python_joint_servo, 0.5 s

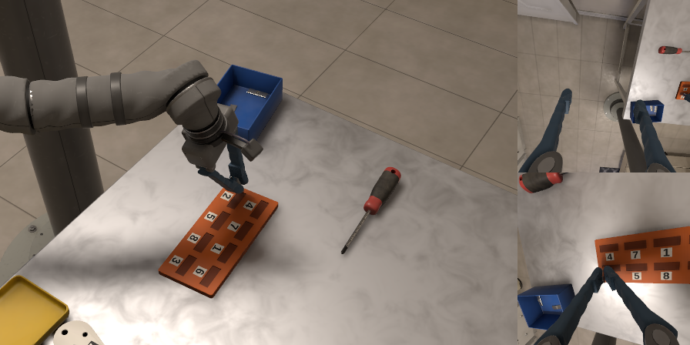R joints 71 10 -79 70 103 -88 60, 601 60 849, 4 29 -95, 37 -89 -26, 2. L joints 126 -5 122 79 21 89 109, 540 501 1102, 0 0 -100, 21 -98 0, 124. Camera 1371 -518 1886, -53 44 -73, 65 76 -2
right.servo_j([1.232, 0.183, -1.384, 1.214, 1.801, -1.539, 1.055])
right.gripper.move(0.002)
left.servo_j([2.205, -0.080, 2.134, 1.378, 0.371, 1.545, 1.900])
left.gripper.move(0.124)

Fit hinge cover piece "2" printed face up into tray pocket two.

right.servo_j([1.216, 0.171, -1.391, 1.196, 1.782, -1.526, 1.047])
right.gripper.move(0.000)
